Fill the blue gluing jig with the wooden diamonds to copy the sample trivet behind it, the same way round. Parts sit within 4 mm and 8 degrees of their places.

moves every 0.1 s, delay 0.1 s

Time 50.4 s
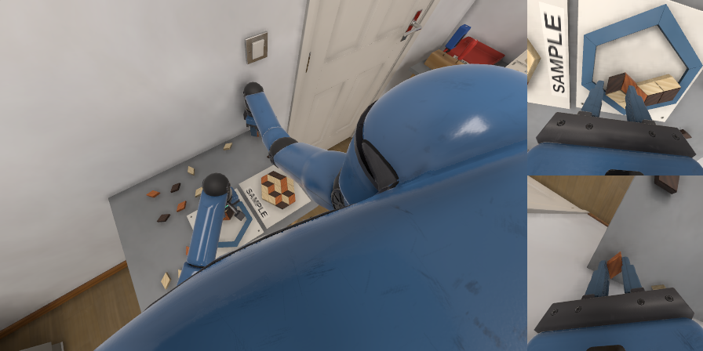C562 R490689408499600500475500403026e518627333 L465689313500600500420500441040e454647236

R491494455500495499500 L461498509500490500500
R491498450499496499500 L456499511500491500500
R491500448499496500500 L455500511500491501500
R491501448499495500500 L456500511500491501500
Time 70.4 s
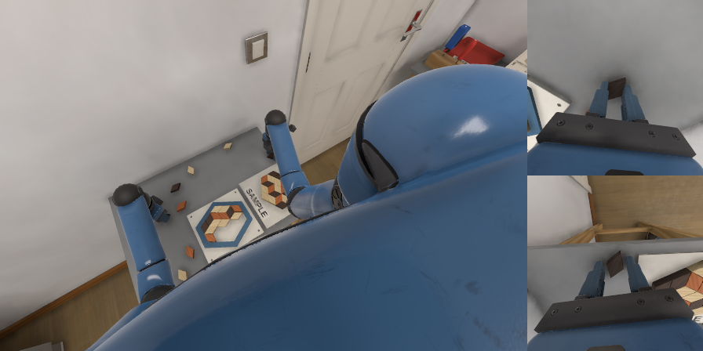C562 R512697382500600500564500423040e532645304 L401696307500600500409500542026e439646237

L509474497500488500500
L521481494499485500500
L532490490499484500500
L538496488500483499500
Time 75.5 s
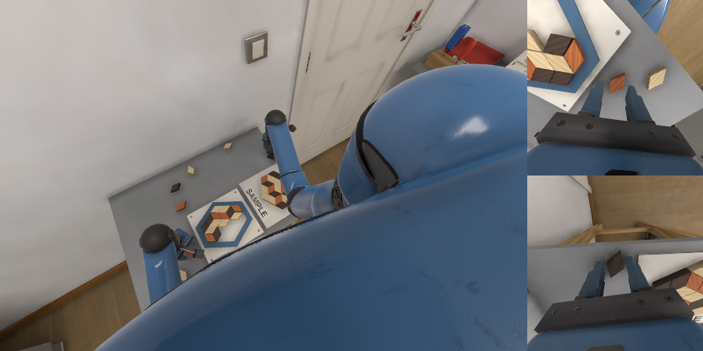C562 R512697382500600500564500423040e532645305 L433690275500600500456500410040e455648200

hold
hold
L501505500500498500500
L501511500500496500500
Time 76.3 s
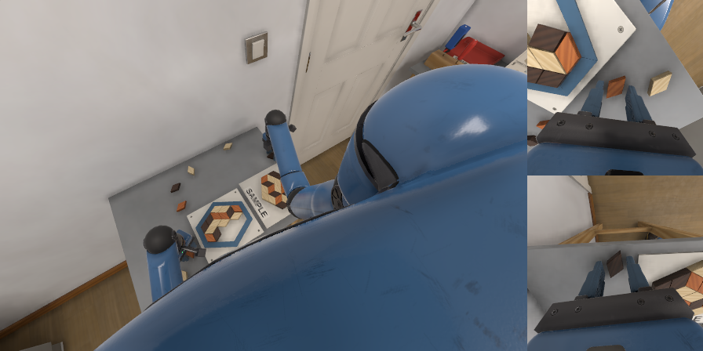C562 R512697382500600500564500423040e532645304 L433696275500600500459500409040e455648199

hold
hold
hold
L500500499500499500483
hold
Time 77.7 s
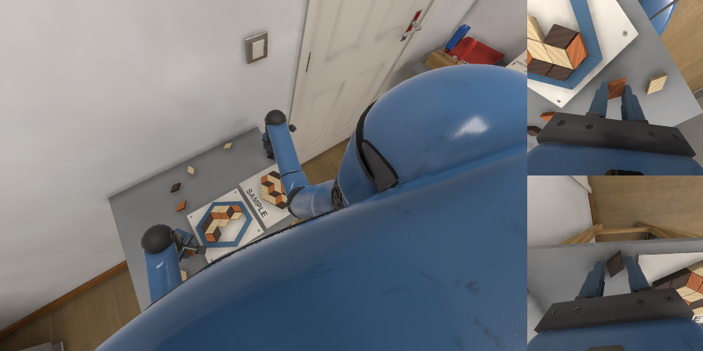C562 R512697382500600500564500423040e532645305 L437689277500600500469500405026e453649202

L537496524500487499500
L539499525501487499500
L541500525501487499500
L537501523500487499500
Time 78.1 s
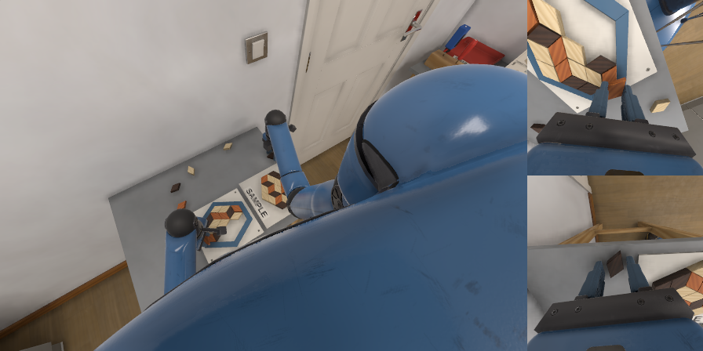C562 R512697382500600500564500423040e532645304 L455687288499600500490500400026e451650211

L530502519500487499500
L520502513500490499500
L509502505
L502500501501499500500
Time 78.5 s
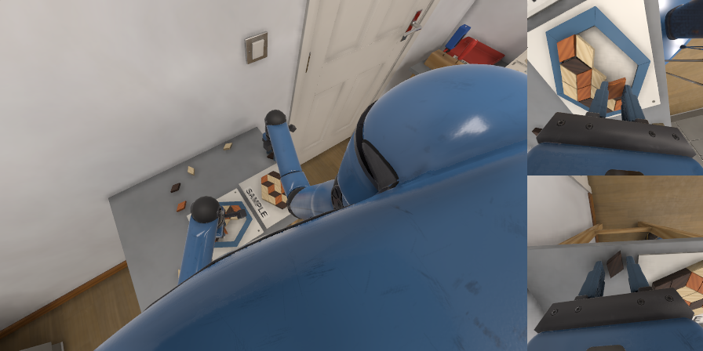C562 R512697382500600500564500423040e532645304 L464688294500600500504500400026e451650218

L500500499
L500500499500500500500
L500501500
R500500500 L500503501
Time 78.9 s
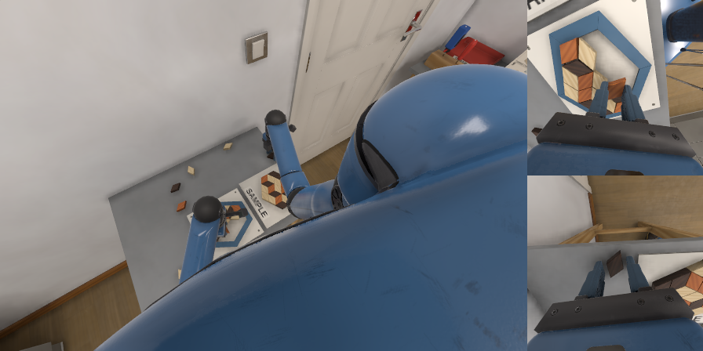C562 R512697382500600500564500423040e532645305 L464688294500600500504500400026e451650218

L500506500
L500509500
L500509500
L500506500
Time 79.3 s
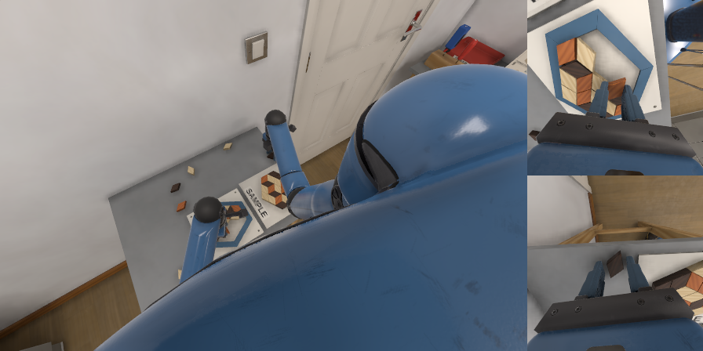C562 R512697382500600500564500423040e532645304 L464692294500600500504500400026e451650217

L499504500
L497502501
L497500502
hold
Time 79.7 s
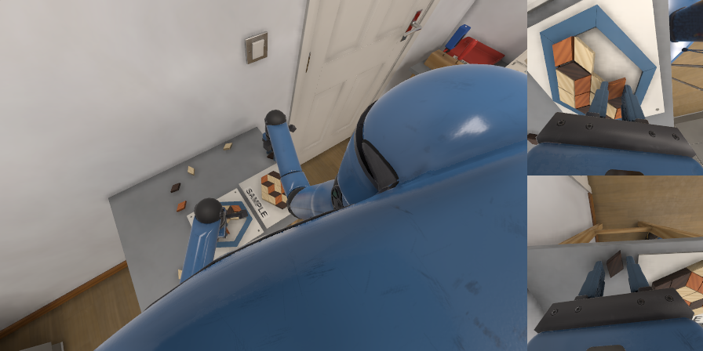C562 R512697382500600500564500423040e532645304 L463693295500600500504500400026e451650217

hold
hold
R500500500500500500483 L500500500500500500514
hold
hold
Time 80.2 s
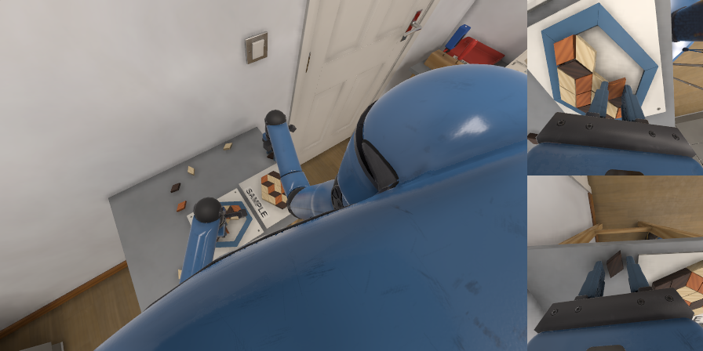C562 R512697382500600500564500423040e532645304 L463693295500600500504500400038e451650217

hold
hold
hold
hold
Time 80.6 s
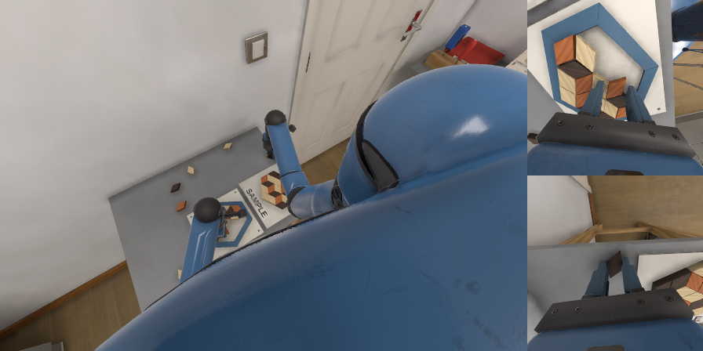C562 R512697382500600500564500423027e532645304 L463693295500600500504500400040e451650217

hold
R500492499500502500496 L500496500500499500500
R499478498500507500500 L499489500500498500500
R496474492500512500500 L496488502500497500500
R491481482499515500500 L490493504500496500500
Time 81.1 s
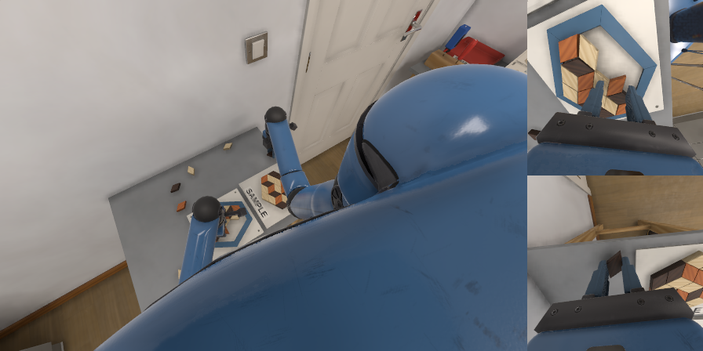C562 R511690380500600501556501417026e531645304 L462690295500600500507500400040e451650218

R487490473499517500500 L485497507500495500500
R485496469500518500500 L483499509500495500500
R484499467499517500500 L482500510500496500500
R483500467499517500500 L482500510500496500500
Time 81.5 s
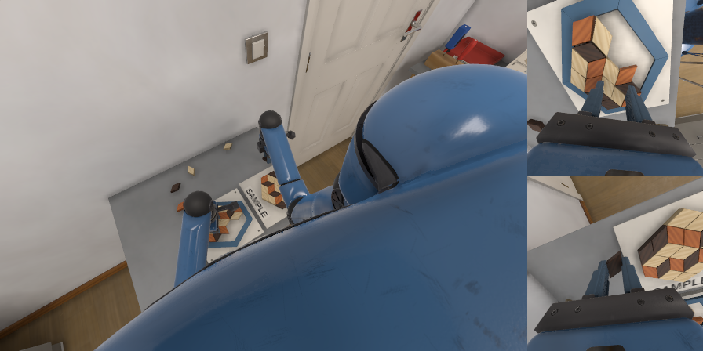C562 R505687367500600500533500405026e532648295 L455689299500600500514500401040e451649221

R483501467500517500500 L483499510500495501500
R484501467500518500500 L483499510500495501500
R484500467499518500500 L482500509500495500500
R484500467499517501500 L481500509500495500500
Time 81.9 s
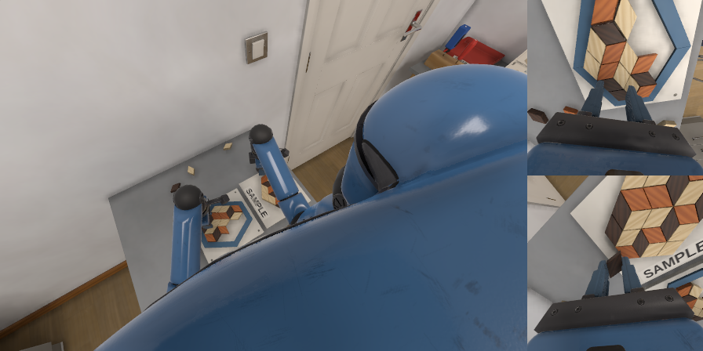C562 R496687351501600500503500400026e534649285 L446689304500600500522500403040e450649226

R484500467500517501500 L482500510500496500500
R483500467500517500500 L482500510500496500500
R483500468499517500500 L482499510500495501500
R484500468499518501500 L482499510500495501500
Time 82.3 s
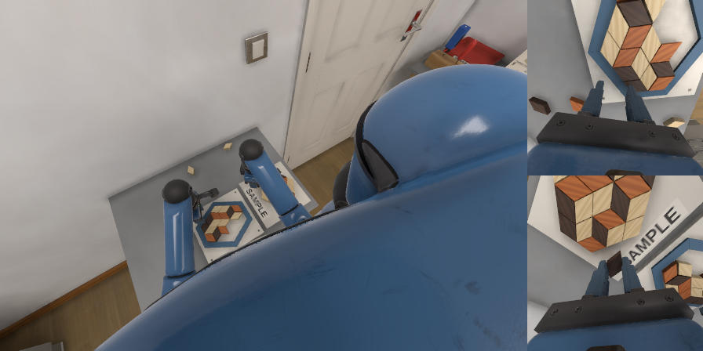C562 R490688338501600500480500402026e538650278 L439689308500600500528500404040e449648231

R484500468499518501500 L483500510501495500500
R484500467499517500500 L482500510501495500500
R483499467500517500500 L482500509500496500500
R483499467500518501500 L482499509500496500500
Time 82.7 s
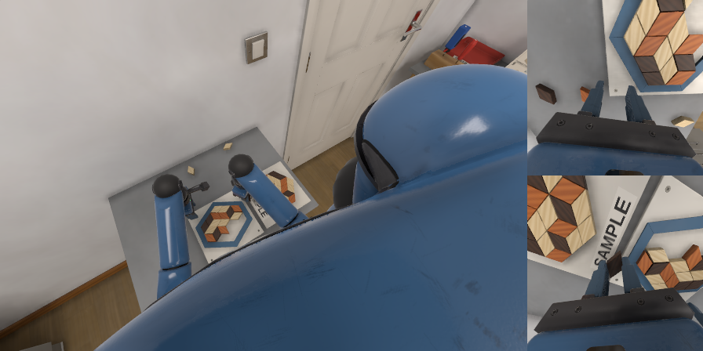C562 R483687323501600500454501411026e542650274 L431689312500600500535500406040e446647235

R483500467499518501500 L482499509500495500500
R483500467499517500500 L483499510500495501500
R483500467499517500500 L482500510500495501500
R483500467499517501500 L482500510500496500500
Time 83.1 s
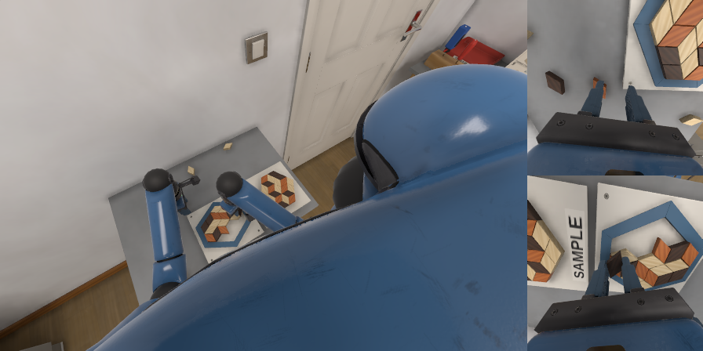C562 R475687307500600500430500429026e544649274 L422689317500600500543500410040e444646240

R485501471500518501500 L484501509500496500500
R488502476500518500500 L487503507500495500500
R491502484499513500500 L491504504500496500500
R496501493499506501500 L496502502
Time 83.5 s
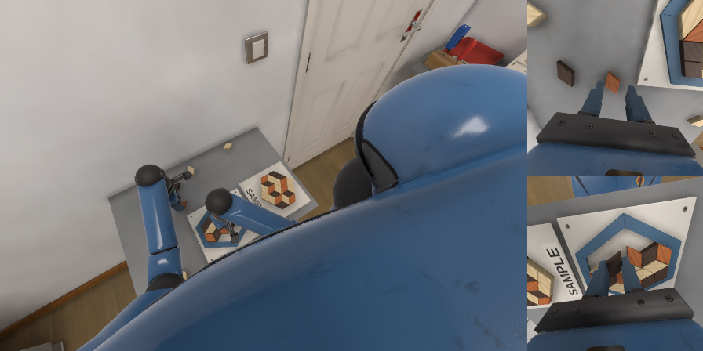C562 R471688298500600500416500445026e544649275 L417690319500600500548500412040e441644244

hold
hold
hold
hold
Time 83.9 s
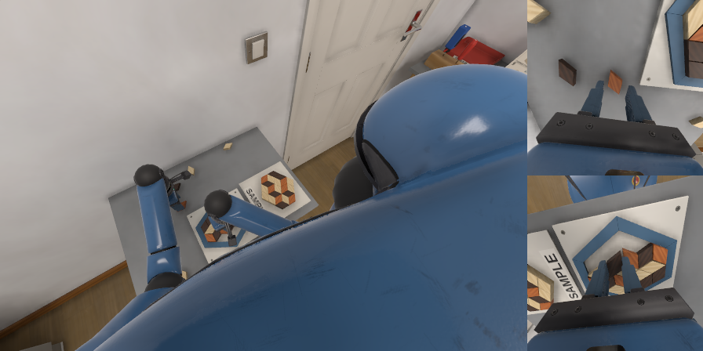C562 R470688298499600500416499446026e544649275 L417690319500600500548500412040e441644244

R499502500 L500505500
R499506500 L500509500
R500508500 L500510499
R501509499 L500509500
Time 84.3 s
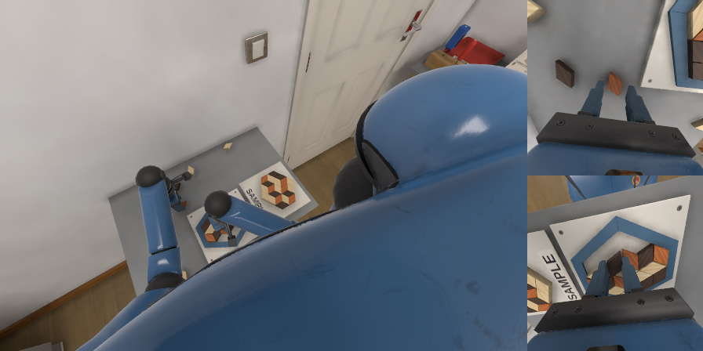C562 R470691298500600500416500446026e545649274 L417694319500600500548500412040e441644244

R500508499 L500508500
R499505500 L500506500
R497502502 L500505500
R496501503 L500504500
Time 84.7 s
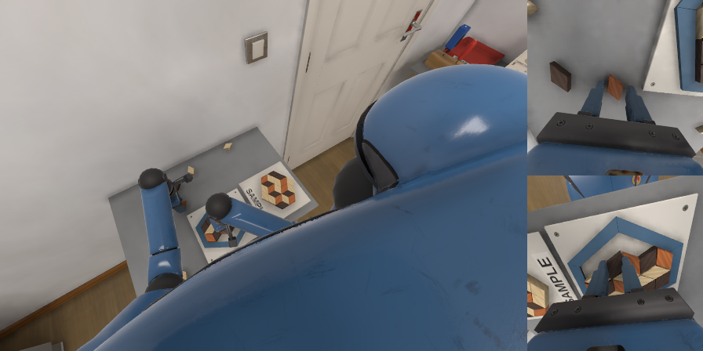C562 R470693298500600500416499446026e545649274 L417697319500600500548500412040e441644244

R497500502
hold
hold
hold
R500500500500500499514 L500500500500500500483
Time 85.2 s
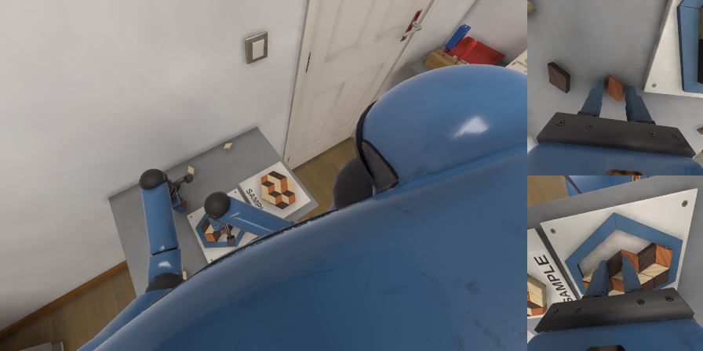C562 R469693298500600500416500446026e544649275 L417697319500600500548500412040e441644244

R500500500 L500500500
hold
hold
hold
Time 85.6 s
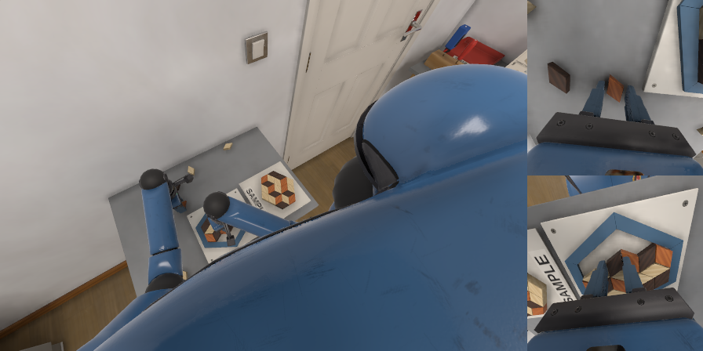C562 R469693298500600500416500446040e544650275 L417697319500600500548500412027e441644244

hold
R501493500 L501492500501503500500
R501482500 L501479500501508500496
R505480503 L506475497500512500500
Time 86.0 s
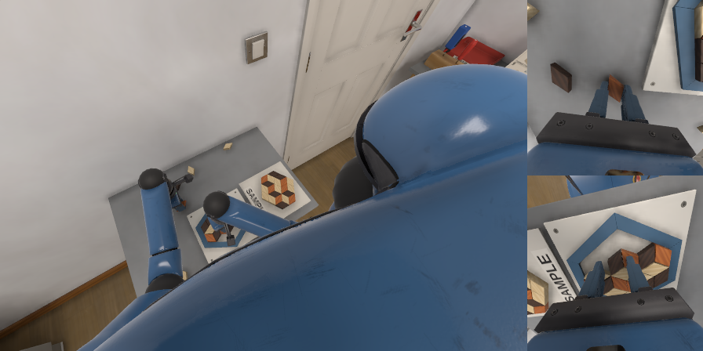C562 R469690298500600500416500446040e543650275 L417693319500600501543501410026e441644243

R512488507 L515481495499516500500
R518496511 L523489493499518500500
R521499513 L527495491500518500500
R522500514 L528499491500518500500
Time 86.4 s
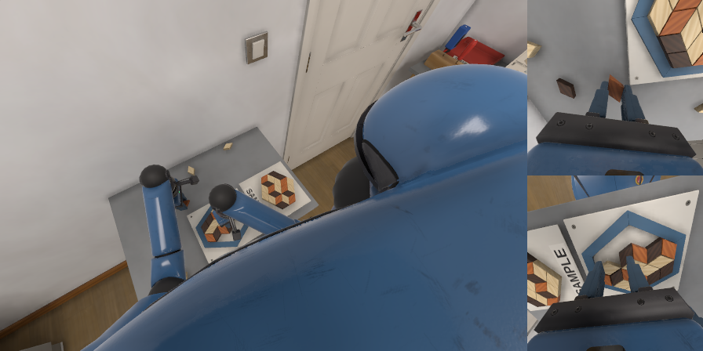C562 R477686304500600499416500446040e547649273 L428687316500600501515501401026e444646240

R522500514 L528500491500518500500
R521500515 L528501491500518500500
R522500515 L528501491500518500500
R522500514 L527500491499518499500
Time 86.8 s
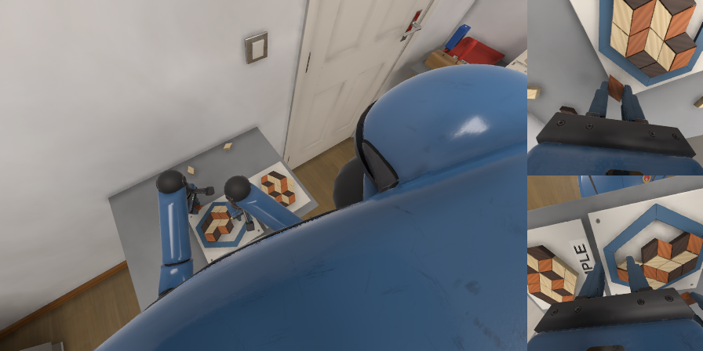C562 R486687310500600499416500446040e551649269 L439688313499600501490501400026e448647235

R522500514 L528500491499518499500
R522500514 L528500491500518500500
R523500514 L528500491500518500500
R522499514 L528499491500518499500
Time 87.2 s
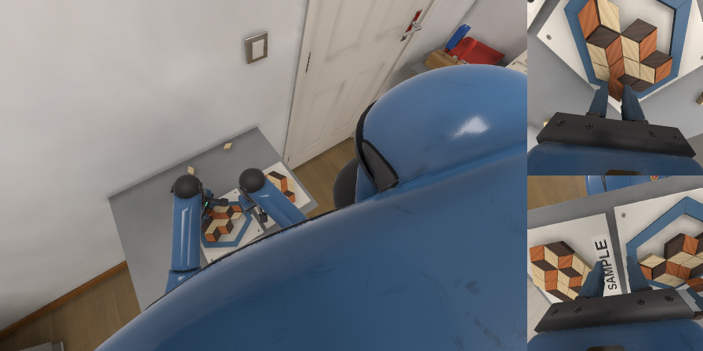C562 R496687316500600499416500446040e553648264 L451688309500600500463500407026e451648231

R522499514 L528499491500518499500
R522500514 L528500491500519500500
R522500515 L527500491500518500500
R522500515 L527500491500518500500
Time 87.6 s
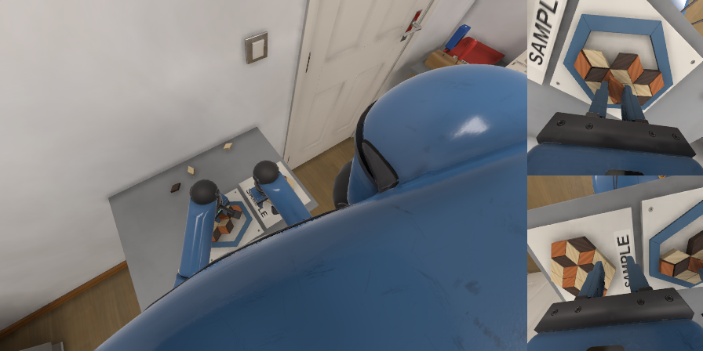C562 R505686322500600499416500446040e551647260 L463687305500600500438500421026e453649228

R522500514 L528500491500518500500
R520500513 L526501492500518499500
R516500511 L521502494499518499500
R511500507 L513502496499514500500
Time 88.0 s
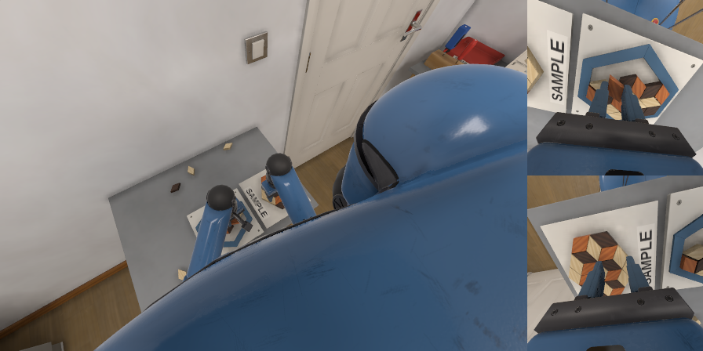C562 R514687328500600499416500446040e547647259 L474688302500600500419500441026e454649227

L506501498500507500500
hold
hold
hold
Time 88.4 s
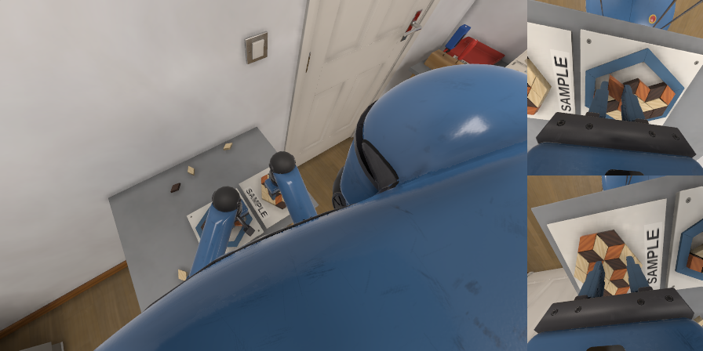C562 R515687329500600500416500446040e547648258 L476688301500600500415500447026e454649227

L500503500
L500506500
L500508500
L499509500
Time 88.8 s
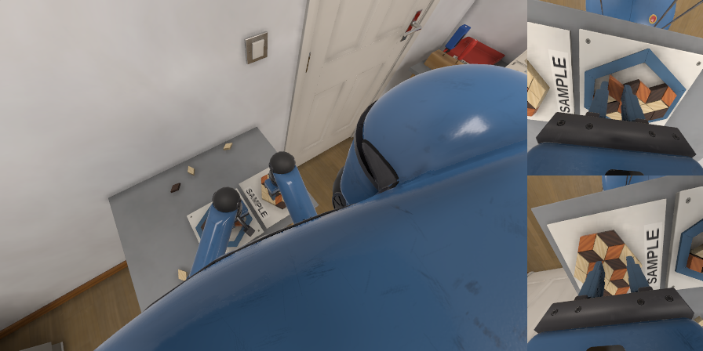C562 R515687329500600500416500446040e547647258 L476691301500600500416500447026e454649226

L497506502
L496502504
L497502503
L499503501
